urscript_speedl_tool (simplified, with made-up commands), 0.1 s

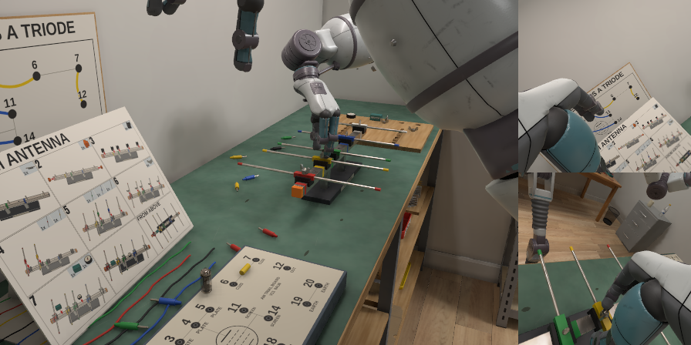R 157 366 1105, 0 100 -1, 26 0 -97, 23, tips 21 26 153, 23 86 155, 8 54 92. L -70 45 607, -34 91 25, 72 42 -55, 119, tips 21 14 152, 30 -130 154, 6 -130 154. Base. Camera 498, 0 37 93, 100 0 0

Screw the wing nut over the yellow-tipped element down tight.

right: speedl(in_tool([-0.008, -0.001, -0.002, 0.00, 0.00, 0.00]), a=5)
right: rq_move(202)
right: set_thumb([0.000, 0.000, 0.000])
right: set_index([0.000, 0.000, 0.000])
right: set_middle([0.000, 0.000, 0.000])
left: speedl(in_tool([0.000, 0.000, 0.000, 0.00, 0.00, 0.00]), a=5)
left: rq_move(0)
left: set_thumb([0.000, 0.000, 0.000])
left: set_index([0.000, 0.000, 0.000])
left: set_middle([0.000, 0.000, 0.000])
set_base([0.000, 0.000, 0.00])
